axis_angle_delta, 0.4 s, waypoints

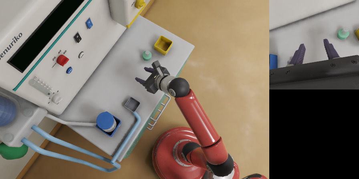R 483 -120 991, 75 -8 -66, -10 -99 0, 53. Camera 316 181 1917, 16 -23 -96, -84 -55 -1

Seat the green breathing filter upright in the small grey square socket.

position: 0.9 -12.4 -3.3; rotation: -0.01 -0.08 -1.00 11.7
